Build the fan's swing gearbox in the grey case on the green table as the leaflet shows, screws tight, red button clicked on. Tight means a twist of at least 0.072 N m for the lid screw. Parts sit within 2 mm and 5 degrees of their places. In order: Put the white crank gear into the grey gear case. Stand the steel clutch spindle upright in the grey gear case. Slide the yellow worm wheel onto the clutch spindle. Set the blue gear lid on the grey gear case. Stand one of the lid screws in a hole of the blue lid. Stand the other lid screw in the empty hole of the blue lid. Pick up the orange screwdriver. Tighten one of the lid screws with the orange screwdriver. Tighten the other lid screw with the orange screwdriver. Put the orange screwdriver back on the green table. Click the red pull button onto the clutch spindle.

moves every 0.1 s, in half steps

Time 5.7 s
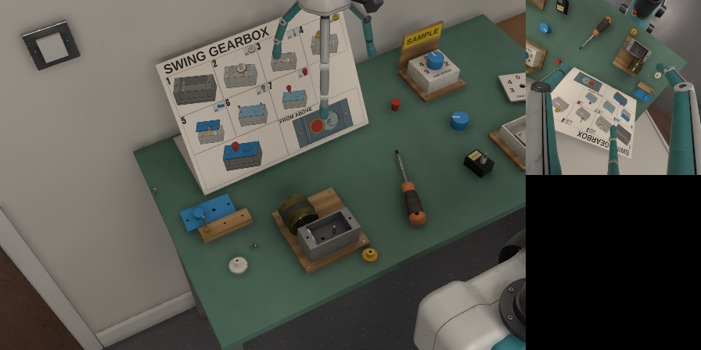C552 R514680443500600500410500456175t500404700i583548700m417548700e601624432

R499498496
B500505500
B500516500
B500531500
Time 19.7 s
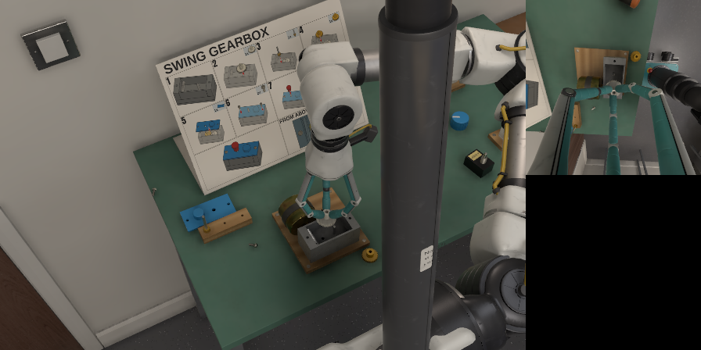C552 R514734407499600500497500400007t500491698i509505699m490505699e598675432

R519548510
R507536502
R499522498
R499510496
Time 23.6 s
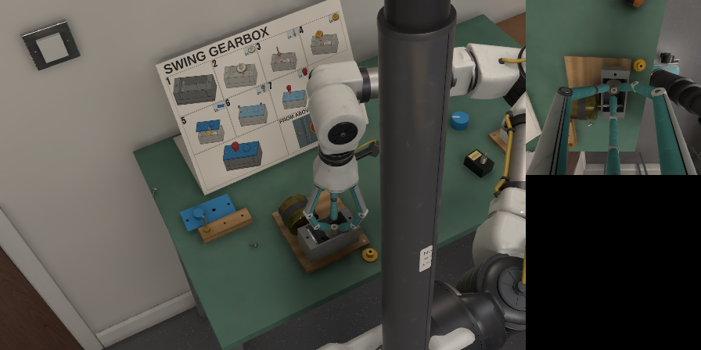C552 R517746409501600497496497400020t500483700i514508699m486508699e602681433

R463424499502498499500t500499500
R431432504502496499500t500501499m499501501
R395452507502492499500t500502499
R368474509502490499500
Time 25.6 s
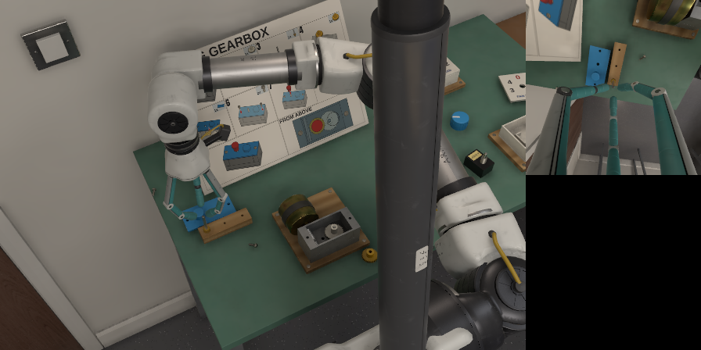C552 R453740415500600501511501401020t500483699i514508699m485509700e540674432

hold
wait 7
R499512498500498500500t500502500i497499499m503498499
R501524497t500507498i490494497m510494497
R501538497t500502499i497498499m503498499
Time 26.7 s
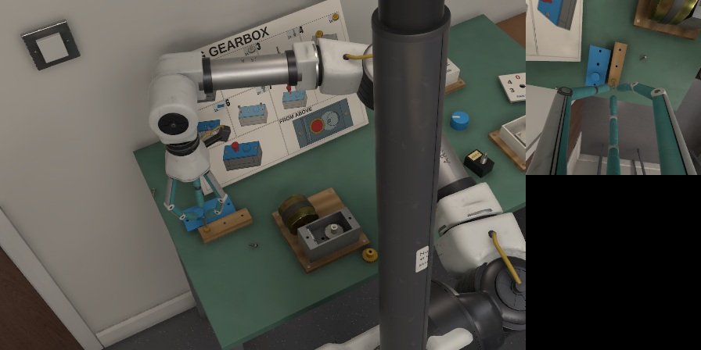C552 R453742415500600501511501401013t500486699i511506698m489506699e540675432

R499538498t500499501i502501501m498501501
R499528498
hold
hold
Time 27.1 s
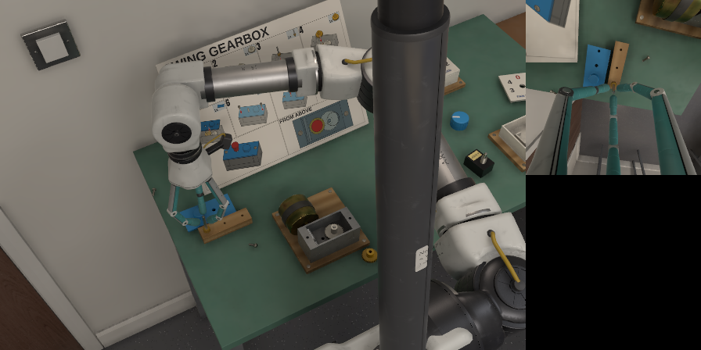C552 R453747416500600500511500401016t500485700i512507699m487507699e540678433

hold
R499500496
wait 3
Rt500506500i496498500m504498500
hold
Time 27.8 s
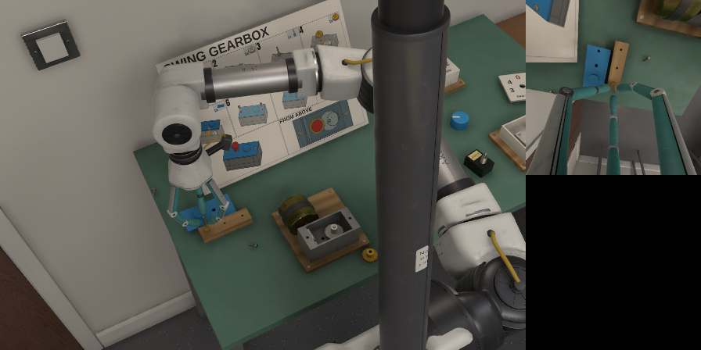C552 R453747416500600500512500401015t500486700i512507699m488507700e540678433

Rt500506500i496498500m504497500
Rt500506500i496498500m504497500
Rt500506500i496498500m504498500
Rt500502500i496497500m505498500
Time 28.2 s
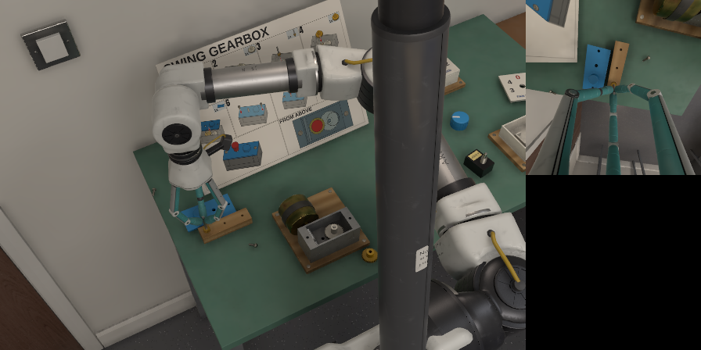C552 R453747416500600500512500401003t500494700i508505700m492504700e540678433

Rt500504498i496497498m505497498
Rt500508496i491494495m510494495
Ri490495495
hold
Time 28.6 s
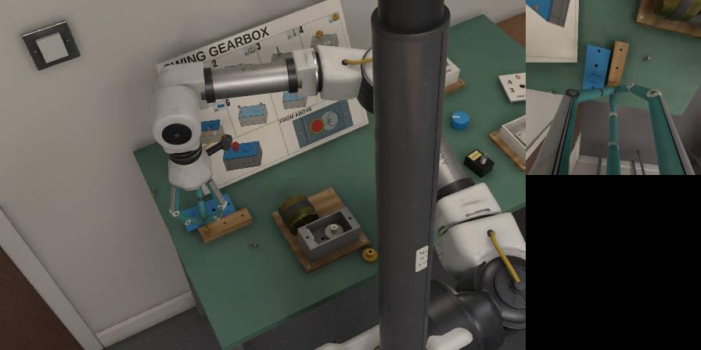C552 R453747416500600500512500401001t500495699i507504699m493504699e540678433

hold
Rt500506498m510495496
hold
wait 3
R499484498
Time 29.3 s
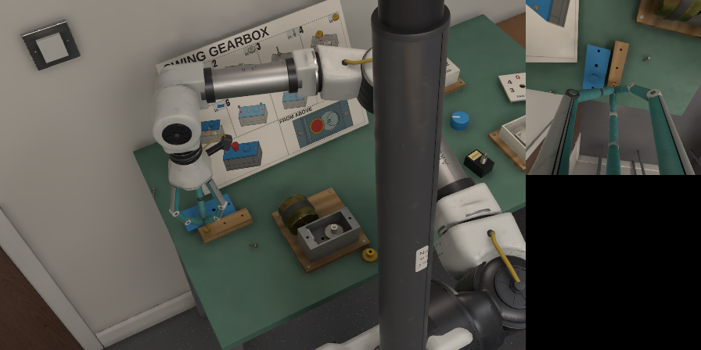C552 R453747416500600500512500401001t500495699i507504699m493504699e540678433

R499456498
R501426497
R505404496
R516394492
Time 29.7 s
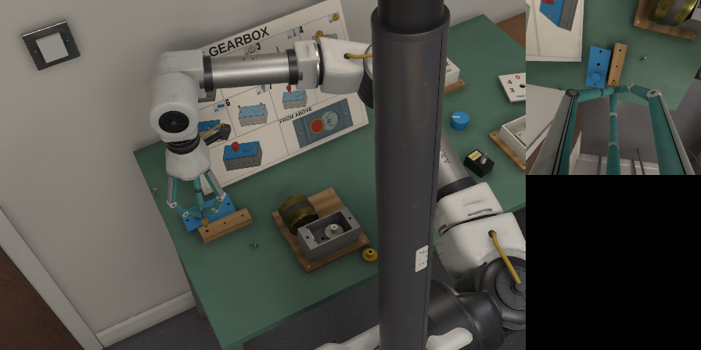C552 R453738416500600500512500401001t500495699i507504699m493504699e540673432

R533394491
R563404486
R596422482
R626446476497498499500
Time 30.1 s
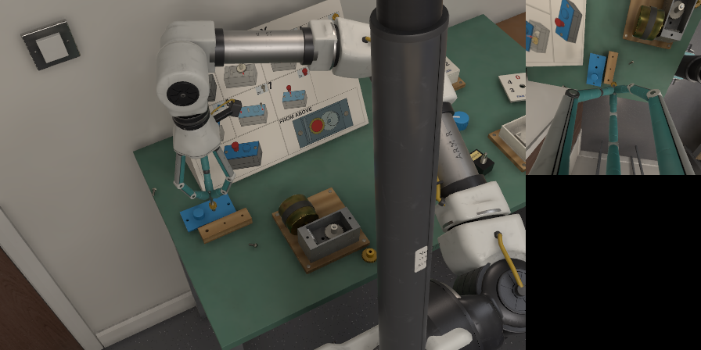C552 R461723414499600501512501401001t500495699i507504699m493504699e548666431

R649470474i489496496
R659486472e645502514
R663494471e649506506
R662498469e647512498
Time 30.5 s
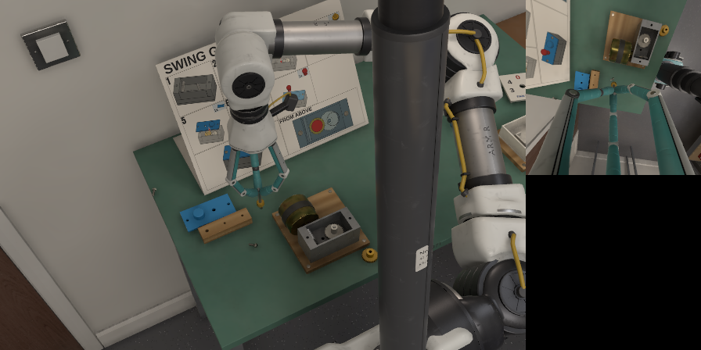C552 R486719411499600500512500401001t500495699i507505699m493504699e570666434

R655500469e643522493
R632516474
R596538482
R557554486i490495496m511496496
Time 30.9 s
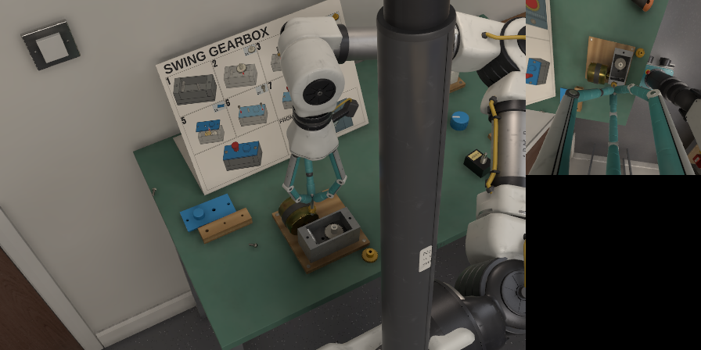C552 R508721407499600500512500401001t500495699i507505699m493504699e590669433

R527560492
R509550494
R502534495
R499518496
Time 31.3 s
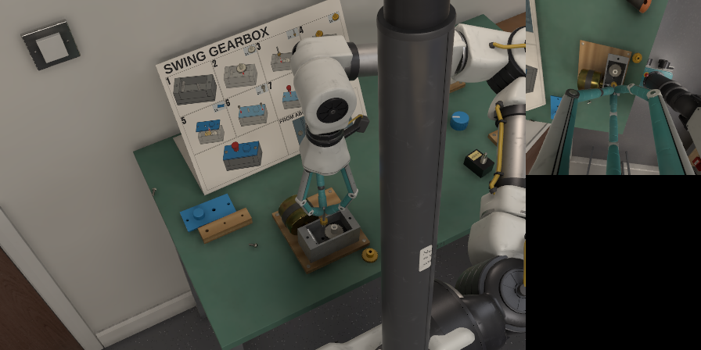C552 R512730406500600499512499401001t500495699i507505699m493504699e594674433

hold
R499502498
hold
hold
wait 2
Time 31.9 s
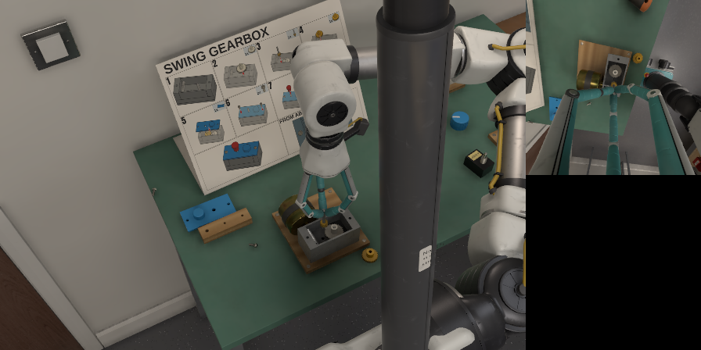C552 R512731406500600499512499401001t500495699i507505699m493504699e594675434

hold
R497498499498486501500
R497498499496474501500
R496502501496468500500
R496504501496472500500
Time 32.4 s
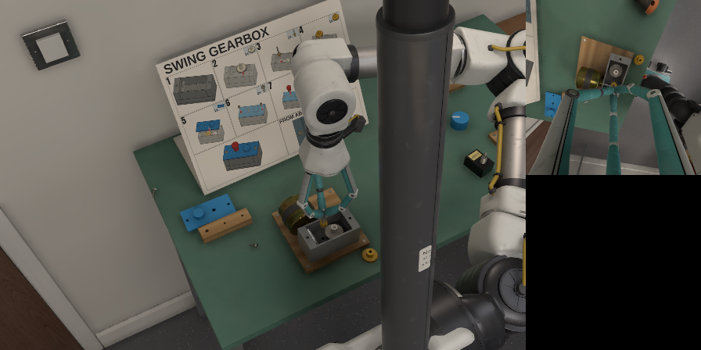C552 R511731406500600498523498403001t500495699i507505699m493504699e594676434

R497508499t500505499i489496496
R497512499498490501500
R499514496
R499514496
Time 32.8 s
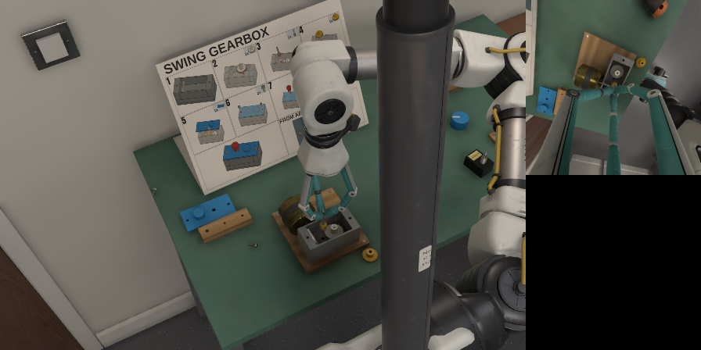C552 R511733407500600496531496405001t500495700i507505699m493504699e594678435

R499514496
R499514498
R499516498
R499516498
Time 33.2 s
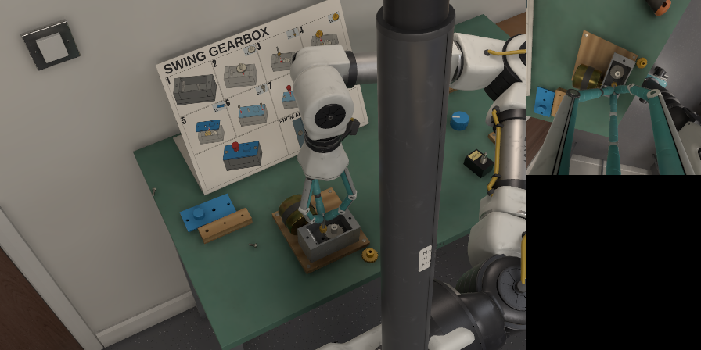C552 R511736407500600496531496405001t500495700i507505699m493504699e594679435

R499514496
R499514496
R499514496
R499516498
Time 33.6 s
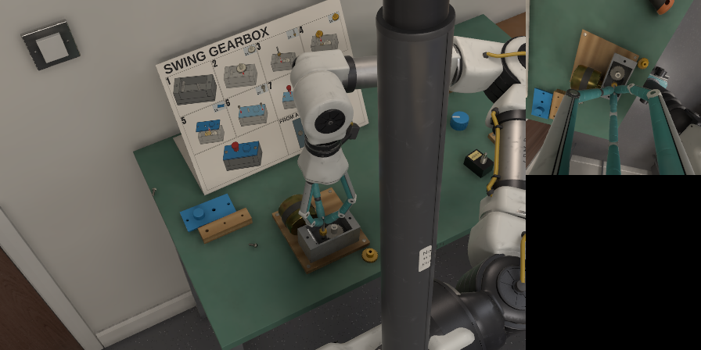C552 R511739407500600496531496405001t500495700i507505699m493504699e594681435

R499516498
R499518498
R499518496e508506499
R500520496
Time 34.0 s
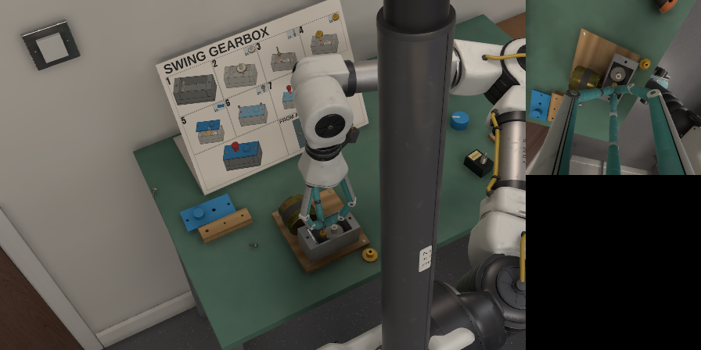C552 R511741407500600496531496405001t500496700i507505699m493503699e595682435

R499516498
Rt500506498i492494497m509495497
hold
Rt500507497
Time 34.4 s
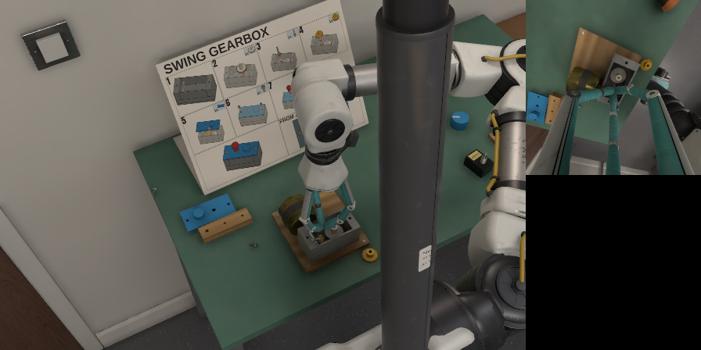C552 R511744407500600496531496405000t500497699i504504699m494503699e595682435

Rm510495496
hold
R499494496
R498474494t500503498i496496498m506497497
R497454493502502499500t500495500i503500500m499501499
R494448485507508502500t500489500i508503500m493505500
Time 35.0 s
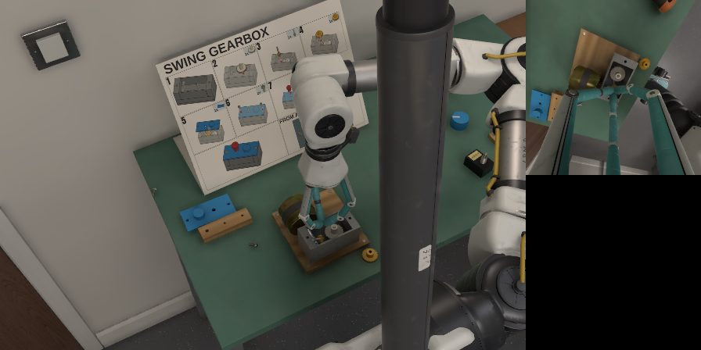C552 R511740406500600497530497405001t500494699i506504699m493503699e594681435

R491454478516518502500
R488466470533536502500i505503501
R485478463548554503500
R478488455560568500500
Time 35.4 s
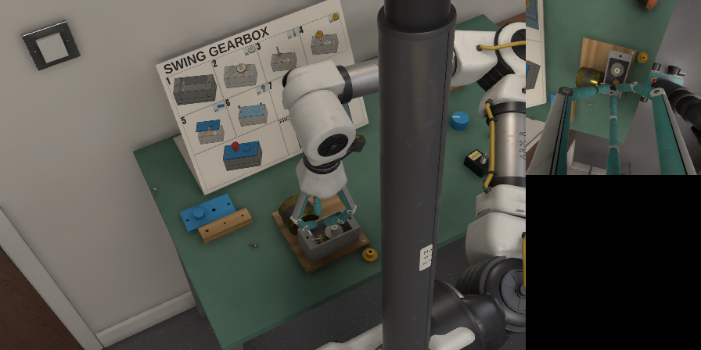C552 R509735403500599515510515402017t500486699i513507700m487508699e588672434

R471494449567574495500e336358455
R467500448568578488500e302324410
R468504452564576483500e293324371
R474510461555566481500e316360364
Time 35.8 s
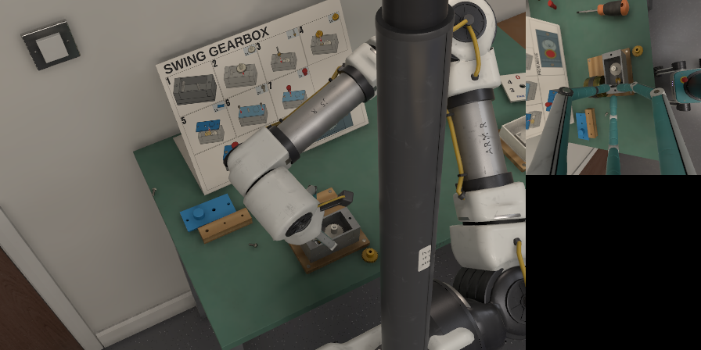C552 R506734397520587546474550417017t500485699i513507700m487508699e558646423

R480518471541550484500e356406378
R490528485524532491500e406446412
R497534493e446476450
R500528496
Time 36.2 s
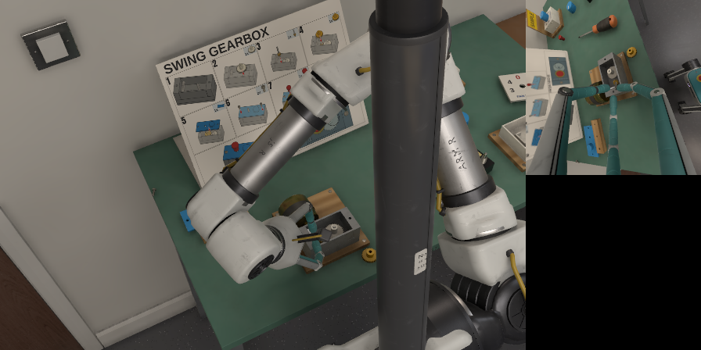C552 R505738395533578553464562431017t500485699i513507700m487508699e539634406

R501520497
R499510498500500500500
hold
hold
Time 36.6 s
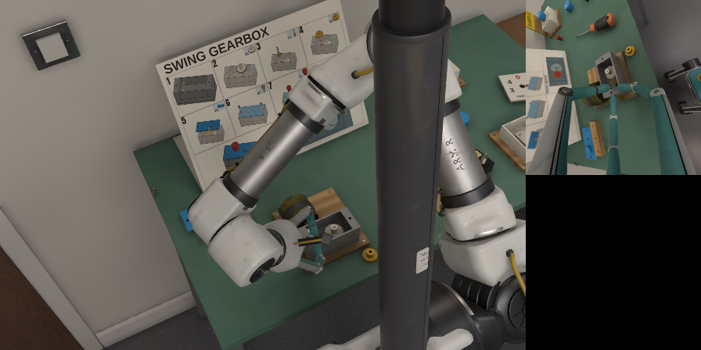C552 R505740395534578553463562431017t500485699i513507700m487508699e537634405

hold
hold
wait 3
R501506502
R505514507
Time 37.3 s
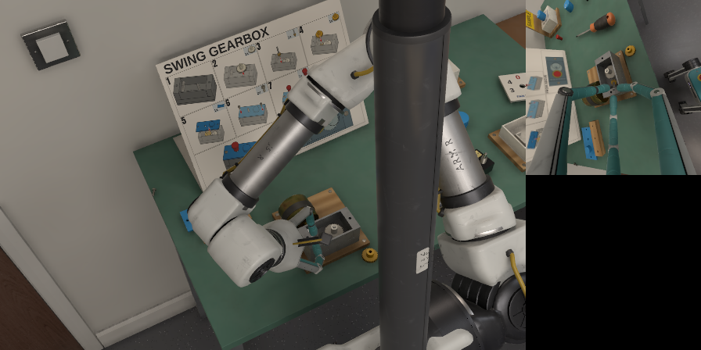C552 R505741396533578553463562431017t500485699i513507700m487508699e537634405

R507520512
R510520513499500498500
R506514509
hold
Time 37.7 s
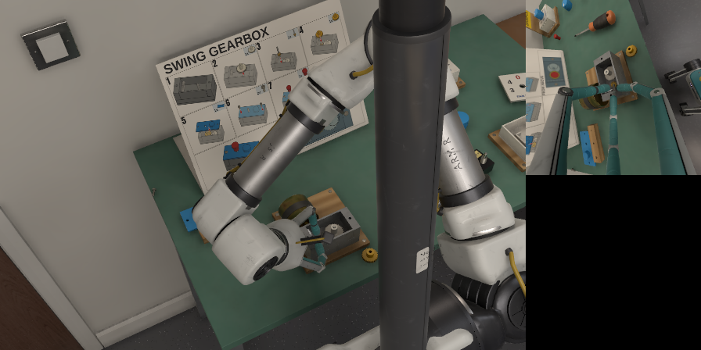C552 R506744398534578552464562431017t500485699i513507700m487508699e537636407

R500502500
hold
hold
Rt500504500i495497500m504498500
hold
